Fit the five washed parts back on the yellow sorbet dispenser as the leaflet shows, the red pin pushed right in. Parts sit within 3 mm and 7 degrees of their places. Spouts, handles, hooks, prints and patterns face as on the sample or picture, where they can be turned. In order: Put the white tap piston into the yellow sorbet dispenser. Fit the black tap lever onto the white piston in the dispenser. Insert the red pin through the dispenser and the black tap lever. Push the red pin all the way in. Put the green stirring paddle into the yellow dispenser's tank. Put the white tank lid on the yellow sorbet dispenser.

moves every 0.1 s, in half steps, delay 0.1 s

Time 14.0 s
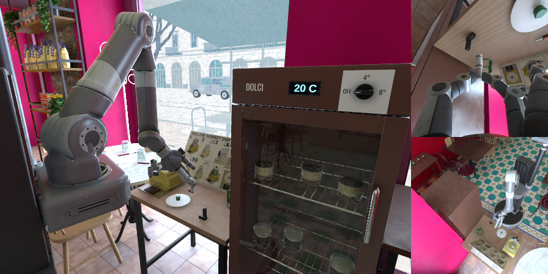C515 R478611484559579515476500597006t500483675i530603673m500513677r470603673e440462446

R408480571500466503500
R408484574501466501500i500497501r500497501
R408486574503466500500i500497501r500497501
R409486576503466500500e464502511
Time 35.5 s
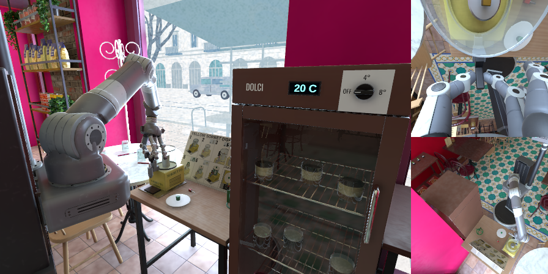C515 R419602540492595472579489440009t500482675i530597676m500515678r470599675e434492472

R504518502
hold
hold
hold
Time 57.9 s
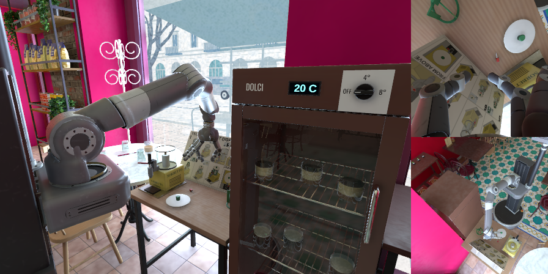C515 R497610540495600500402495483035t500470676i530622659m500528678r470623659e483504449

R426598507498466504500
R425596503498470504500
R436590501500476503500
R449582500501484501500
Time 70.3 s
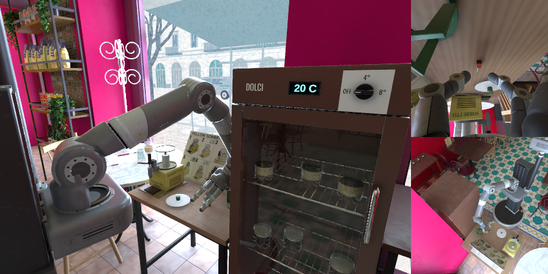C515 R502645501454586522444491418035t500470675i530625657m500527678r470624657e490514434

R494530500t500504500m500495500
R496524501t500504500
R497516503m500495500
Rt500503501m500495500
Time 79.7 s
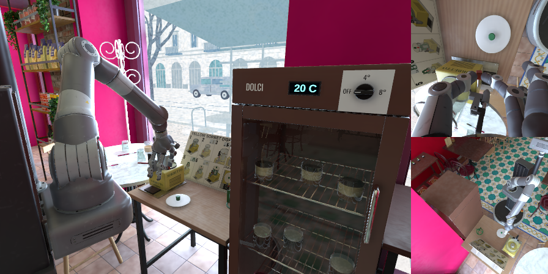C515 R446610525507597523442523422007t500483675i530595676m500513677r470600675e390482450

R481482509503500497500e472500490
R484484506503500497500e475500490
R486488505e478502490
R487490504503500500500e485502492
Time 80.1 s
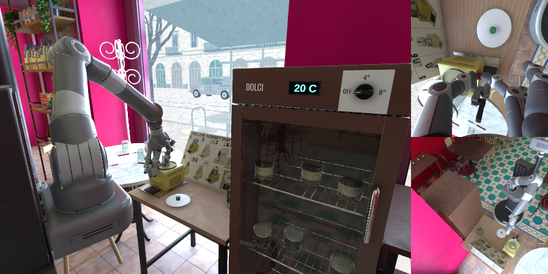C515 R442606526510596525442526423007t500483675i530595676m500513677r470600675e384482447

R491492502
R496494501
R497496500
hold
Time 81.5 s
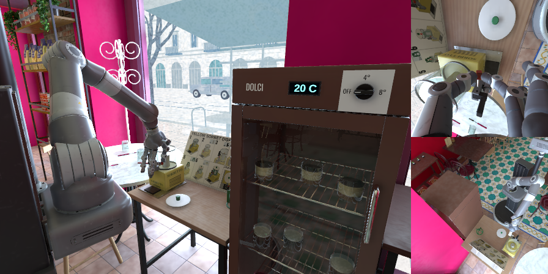C515 R436607532510596527442527424007t500483675i530595676m500513677r470600675e379485449

R487504512
R490502509
R494500505
R499500501
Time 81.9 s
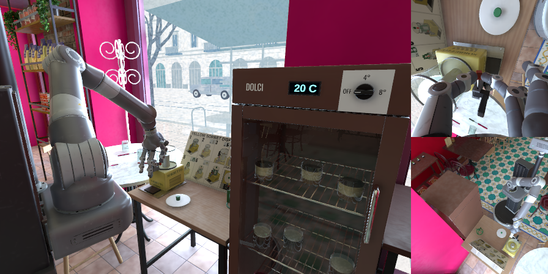C515 R433609535510596527442527424007t500484675i530595676m500513677r470600675e377488450

hold
hold
R497500503
R493498504
R491498505
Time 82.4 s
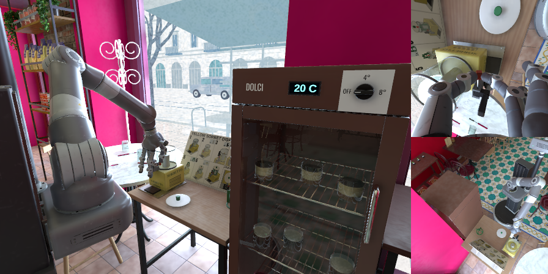C515 R433609536510596527442527424007t500484675i530595676m500513677r470600675e377488451

R493500504
R496500504
hold
hold
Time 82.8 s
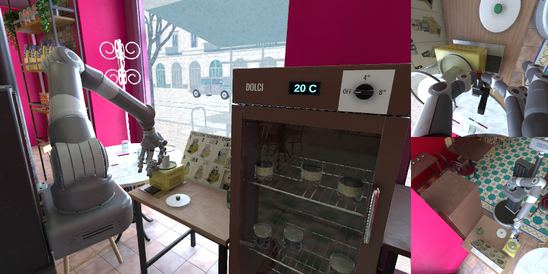C515 R432609536510596527442527424007t500484675i530595676m500514677r470600675e376489450

hold
R496500504
R494500505
R491500505
R493500504
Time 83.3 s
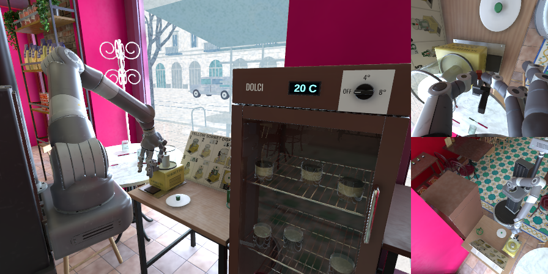C515 R431609537510596527442527424007t500484675i530595676m500514678r470600675e376489451

R496500504
Rt500505499m500490496
Rt500504499
hold
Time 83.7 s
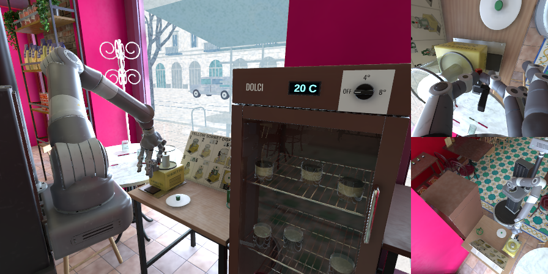C515 R430609537510596527442528424000t500488673i530595676m500509676r470600675e375489451

Rt500503499m500492496
Rt500501500m500497499
R499500499t500499500m500501500
Rt500498500m500502500
R500498500t500496500m500504500
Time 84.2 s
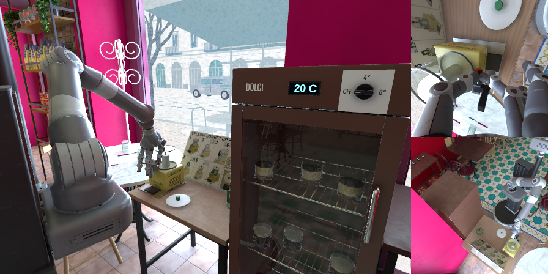C515 R430609537510596527442528424000t500487674i530595676m500510677r470600675e375489450

Rt500495500m500505500
Rt500491501i500514493m500510501r500512493
R501500499506496500500i500520489m500509501r500518488
R504502496514494504500t500494501i500522486m500507501r500516489
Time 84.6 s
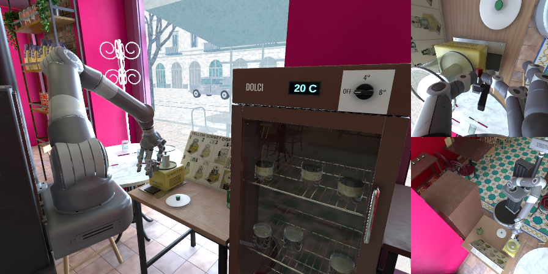C515 R430608537510596527442527424010t500482674i530598675m500515677r470603673e375489450

R507502493521490508500t500496501i500515489r500509492
R509502492526488511500t500497501i500510492
R507502493528488510500i500506495r500505496
R506502492524490508500i500504497r500506495
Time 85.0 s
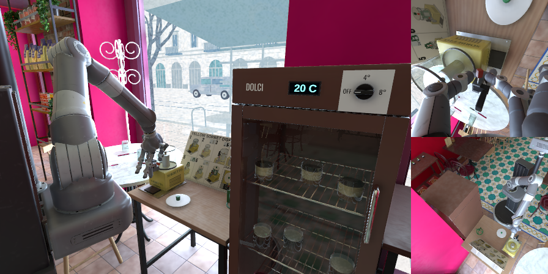C515 R431609537503591541445536424023t500476675i530620660m500522678r470615665e388480447

R505502493521490508500m500501500e554484494
R506504495521488508500i500501499r500505496e524500506
R504506496524488508500r500505496e509510516
R506506497528488510500r500505496
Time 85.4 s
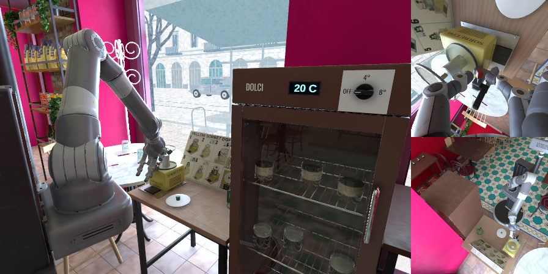C515 R432610536494583555449545427024t500475676i530625657m500523678r470619662e400476446

R507506499531486510500i500503497r500503497
R507508499529486509500
R504508499528486510500
R501508499528486510500
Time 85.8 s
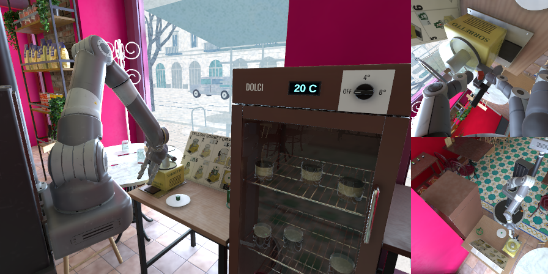C515 R433611536483569570452556433025t500475676i530622660m500523678r470624658e403481452

R504508499524490508500
R503506500515494505500i500504496
R500502500507496502500
hold
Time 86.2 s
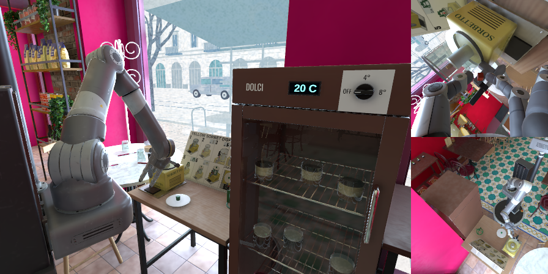C515 R433612536474556579453564439025t500475676i530622660m500523678r470625657e409487459

hold
R499506499515496505500t500501500i500503497m500499500
R497510497528494507500t500504500m500496500
R501512499525496507500i500503497
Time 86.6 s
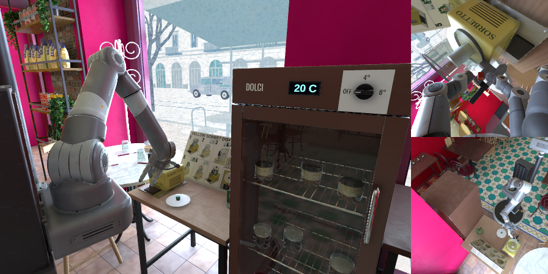C515 R433612536472551581453567442024t500475676i530622660m500523678r470625657e411489461

R500506497518498505500t500504500m500496500
R500502497511498503500t500504500m500496500
Rt500504500m500496500
Rt500504500m500496500
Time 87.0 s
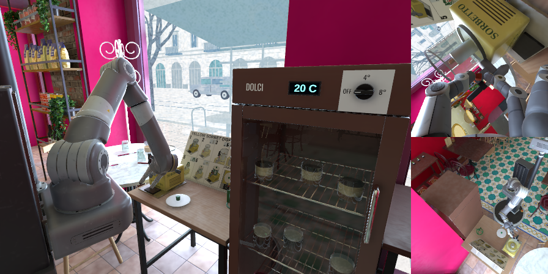C515 R433614536468538587452573451015t500480675i530621660m500518678r470625657e417497467

Rt500504500m500496500
R500498500496500498500t500499500m500501500
R499498501492502500500t500507497i500502498m500488495r500497503
R497496500490502498500t500515493i500499501m500476488r500493506
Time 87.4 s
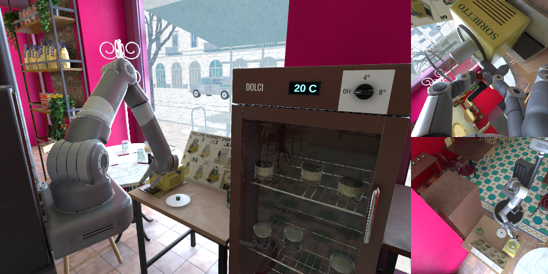C515 R433614536468539587452572450011t500482676i530621660m500516678r470625657e417496467

R497496500490502498500t500521490i500495504m500468483r500493506
R499494501489502499500i500493505r500492506
R499496501489502499500t500520491i500492506r500492506
R499496501490500498500i500492505r500492506
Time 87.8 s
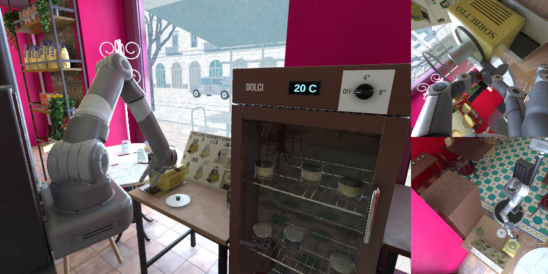C515 R433613536470545584452569445007t500484675i530615665m500513677r470617663e414492464

R499496501489500497500i500492505r500492505
R497494503487502498500i500493504r500492505
R496494501489502499500i500493504r500492505
R497496503489500502500i500493504r500492504
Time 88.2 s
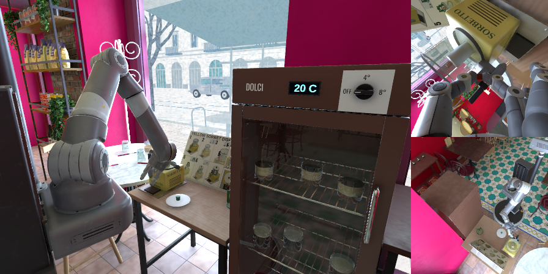C515 R433612536471553580452564440006t500484675i530606671m500513677r470607670e411488460

R498498504490500507500
R498498504488500508500
R498498504487500509500i500497501r500495502
R497498503487500512500
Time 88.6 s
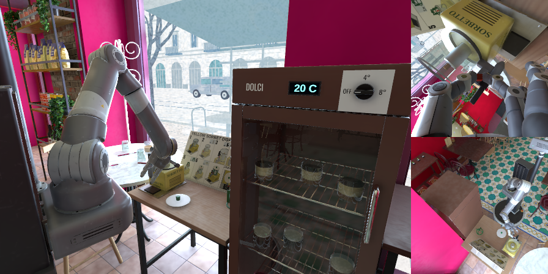C515 R432612536470558575450557435006t500484675i530600675m500513677r470599674e411486458

R498498504488500511500
R498498504487500509500i500497501
R498498504487500509500
R500500503487500512500
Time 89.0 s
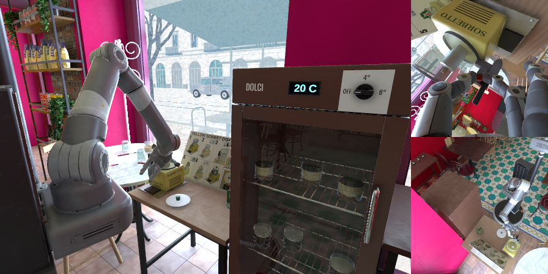C515 R432612536465563569446547430006t500484675i530596676m500513677r470595676e413485457

R500500503487500512500
R498498504488500511500
R498498504487498509500
R498500504487498509500
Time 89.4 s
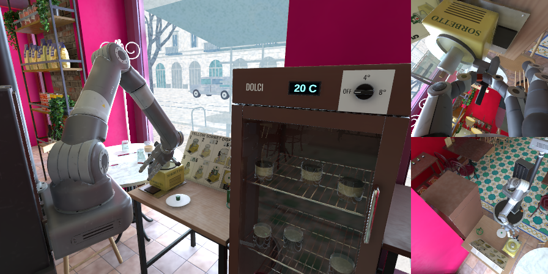C515 R432612537460567563442535426006t500484675i530595676m500513677r470595676e415485457

R501500504488500511500
R500498503488500511500
R498498504485500511500
R498500504487500509500
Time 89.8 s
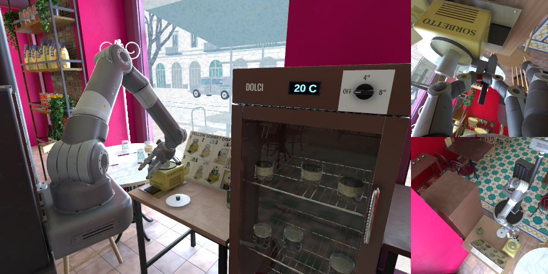C515 R432611537454569556440523423006t500484675i530595676m500513677r470595676e416486459

R498500504488500511500
R500500503488500511500
R500500503488500511500
R500500503490500509500
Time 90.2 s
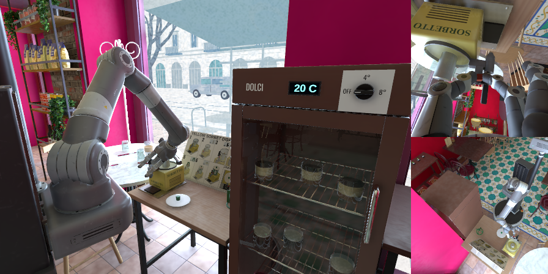C515 R432611537449571549439511421006t500484675i530595676m500513677r470595676e418488460

R499500501493500507500
R499500501496500504500
hold
hold
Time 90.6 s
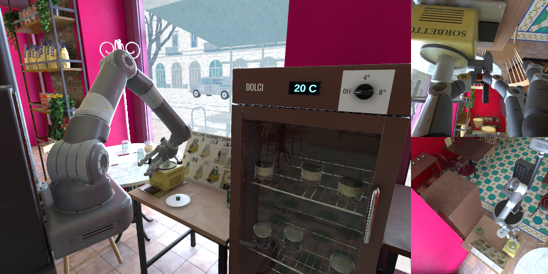C515 R432611538446571545439503421006t500484675i530595676m500513677r470595676e419490462

hold
R493500504
R488500508
R485500511500500500500
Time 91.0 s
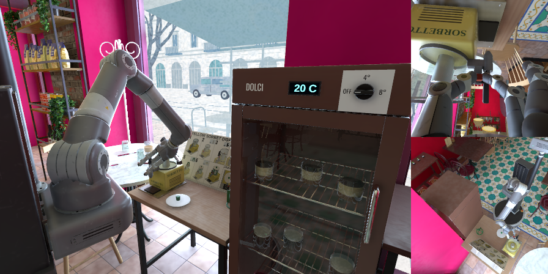C515 R431611538445571545439502421006t500484675i530595676m500513677r470595676e419490462

R482500510499500501500
R482500510
R484500509
R484500509
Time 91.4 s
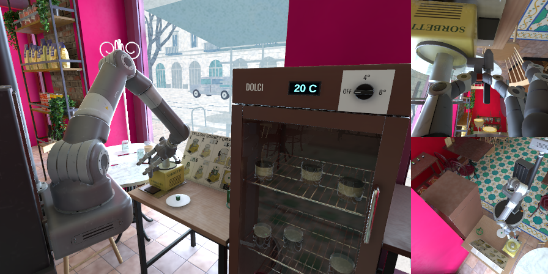C515 R430611539446571544438501421006t500484675i530595676m500513677r470595676e418490462

hold
R487500506
R491500505
hold
R490500504
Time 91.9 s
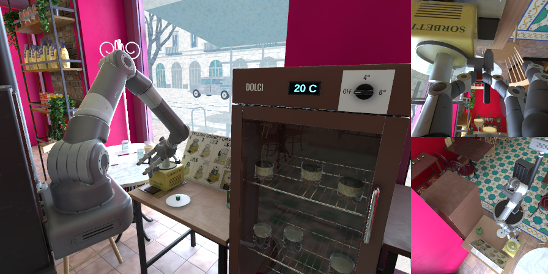C515 R430611539445571544438501421006t500484675i530595676m500513676r470595676e418490462

R491500505
R491500505
Rt500515493m500477489
R494500503t500505498m500492497
R496500501t500499500m500501500
R497500503t500498500m500502500
R499500501t500497500m500502500
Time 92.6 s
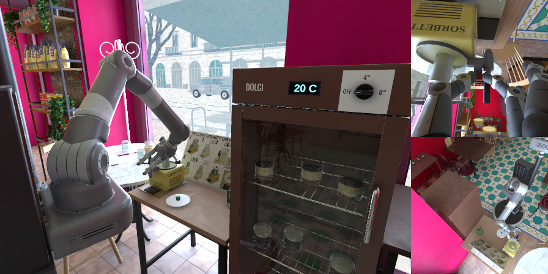C515 R430611539445571544438501421009t500483675i530595676m500515677r470595676e418491462

R503494495
R508488491
R511482485
R511478482
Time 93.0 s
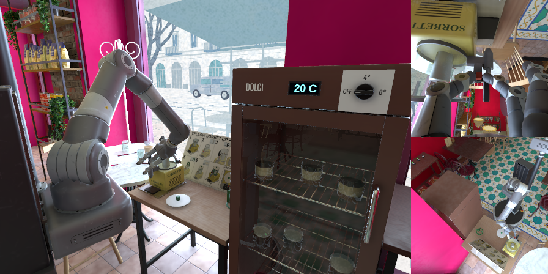C515 R430610539445571544438501421013t500480675i530595676m500516677r470595676e418490461

R508470479e494480481
R504462478t500499500i500514493m500502500r500513493
R501466480i500517491m500503501r500517491
R501476486t500498501i500517490m500503501r500517490
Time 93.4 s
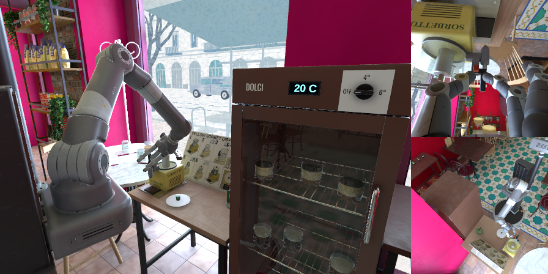C515 R432604534445571544438502421014t500480675i530598675m500517677r470598675e418485457

R502490493i500516489r500515490
Ri500513490r500513490
R500500500i500509493m500501500r500510492
R500500500
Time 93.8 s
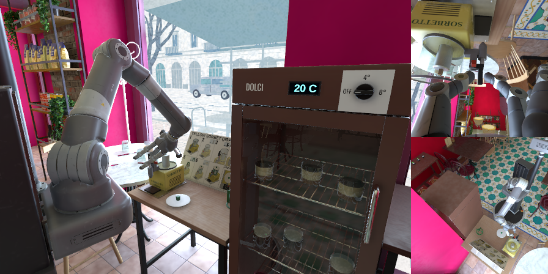C515 R432601532445571544438501421018t500478676i530621661m500519678r470619662e418482455

R501498499t500496500i500503497m500505500
R510496496t500489500m500511500
R523494493499500499500
R545496487497500497500
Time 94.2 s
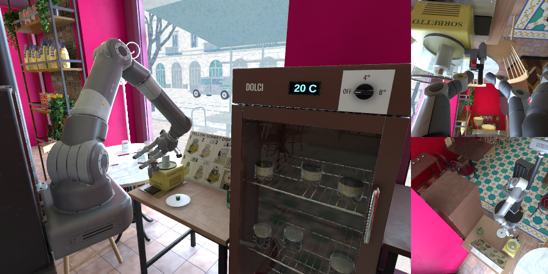C515 R433600532445571544438501421027t500474676i530624658m500524678r470624657e418482454

R563500481496500493500
R585506475491498484500
R599510473487498477500
R605512473483498469500
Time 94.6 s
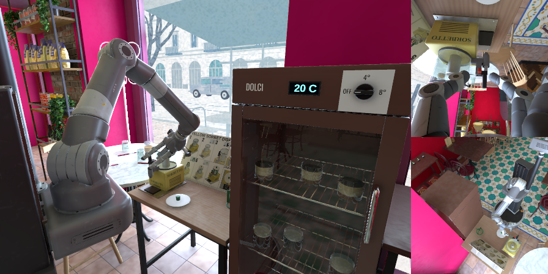C515 R447600528450576541439503421040t500467676i530624657m500531678r470624657e422483455

R605514473481498464500
R602516473478498461500
R603516475477498462500
R603520477476496465500e484538536
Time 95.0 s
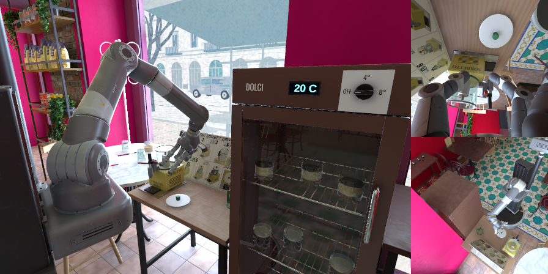C515 R470604521470591529442506419041t500467676i530624657m500531678r470624657e422485457

R602526476476496465500
R602532476475496466500
R601534474475496469500
R601536474472496472500
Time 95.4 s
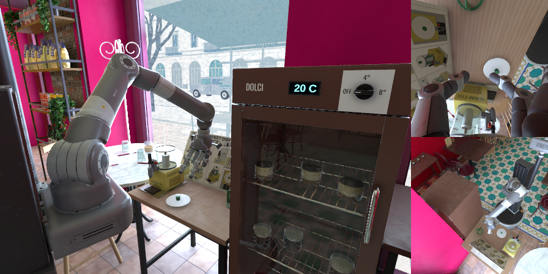C515 R493609516494599511446506416041t500467676i530624657m500531678r470624657e421495466

R599536476472496472500
R601538474474496475500
R596538473480496480500
R585538475487498485500
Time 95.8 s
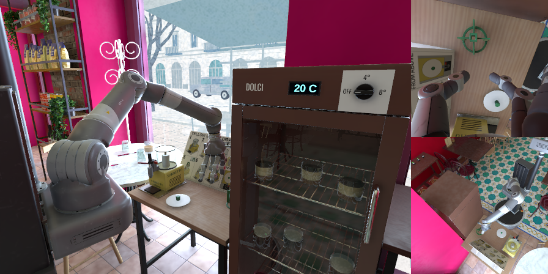C515 R516617509513599490449498414041t500467676i530624657m500531678r470624657e426511474

R569534481492500491500
R545526487
R525518491
R510510496
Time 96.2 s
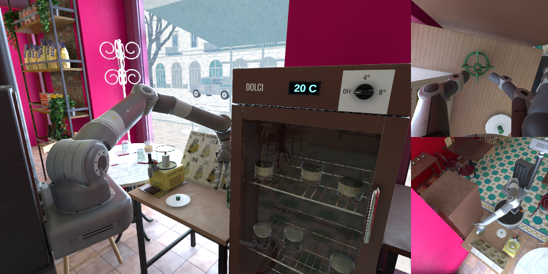C515 R531624505519597483450495414041t500467676i530624657m500531678r470624657e435521477

hold
hold
hold
R500512500t500504500m500496500
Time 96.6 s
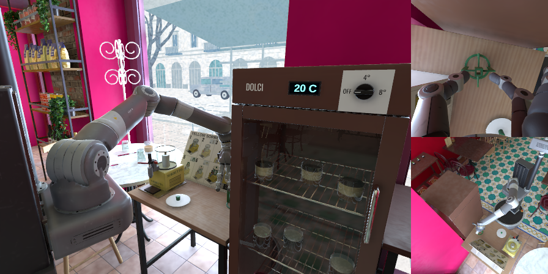C515 R533625504520597483450495414041t500467676i530624657m500531678r470624657e436522477

R500524497500498500500t500505500m500495500
R502530496t500505500
R502528496500500497500t500505500m500495500
R503522497t500505500m500495500
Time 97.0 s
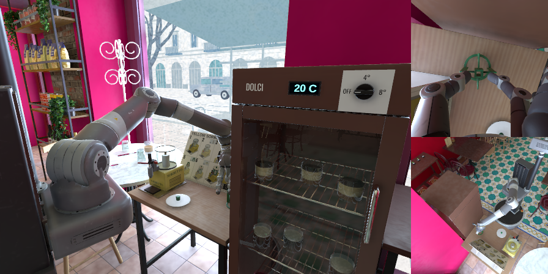C515 R533630504520597483451495413033t500471676i530624657m500527678r470624657e436524478

R500514500500500500500t500505500
Rt500505500m500495500
R501502499t500505500m500496500
Rt500505500m500495500
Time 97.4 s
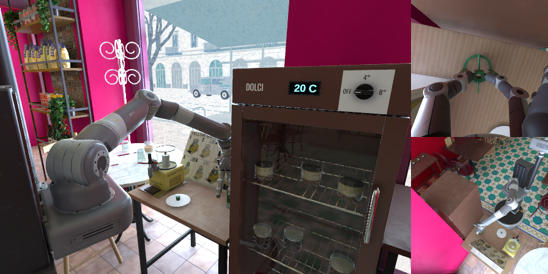C515 R533633504521596483450496413022t500476676i530624657m500521678r470624657e436526478

R500498500t500505500m500501500
R496490501t500501499m500496498
R490480507t500504498i500495504m500491497r500496504
R473462518501496501500t500506497i500493506m500486495r500493506
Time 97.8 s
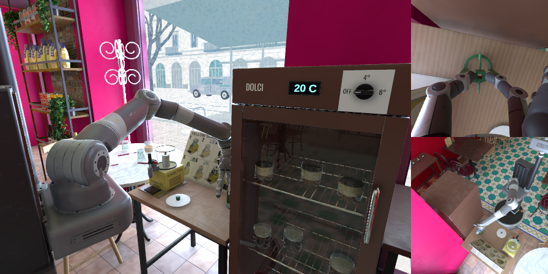C515 R533632504521596483450496413018t500480676i530624657m500521678r470624657e436526478

R457448530501492501500i500492506m500488496r500493506
R443434538501484501500t500507497i500492506r500492506
R432428544503476503500i500492506r500492506
R429422547505468503500t500507498i500492505r500492506
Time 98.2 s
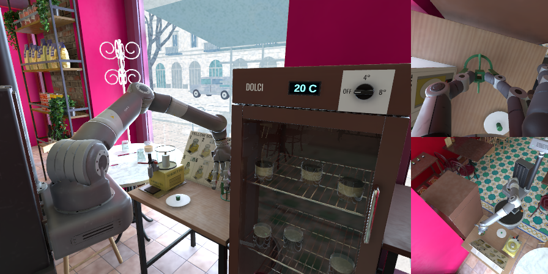C515 R524622510521597486456496410016t500480675i530616664m500519678r470617664e429518477

R430422544505462503500i500492505r500492505
R427422544505458503500i500492505r500493504
R428422543504456502500i500492505r500495503
R430420544504456502500i500492505r500494503
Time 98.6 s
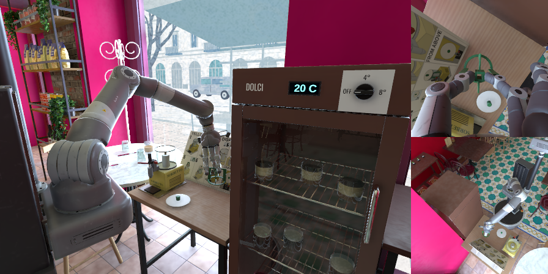C515 R508605520522598496483500401016t500480676i530606670m500519678r470606671e417502470

R428422543503456500500i500492504r500494503
R428424543501456499500
R424426544501456499500r500495502
R422430545500458500500
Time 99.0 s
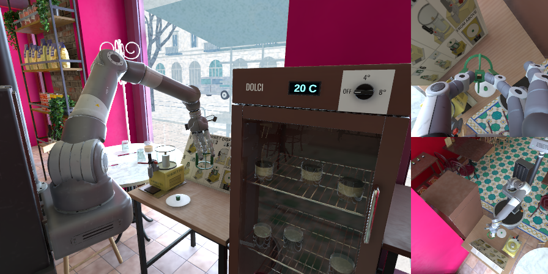C515 R493587530522597506518502402016t500480676i530597676m500519678r470600674e410489461

R420434545499458499500i500498501r500496502
R414444550499456496500
R411454553499456496500
R408466556496458496500
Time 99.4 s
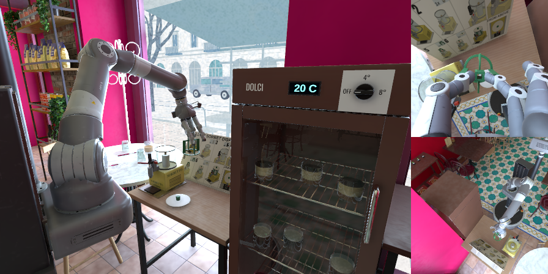C515 R475573540521597513549501413016t500480676i530595676m500519678r470596676e404482454

R405478556496460496500
R401492557497466497500
R405500556499474499500
R418508549499482499500
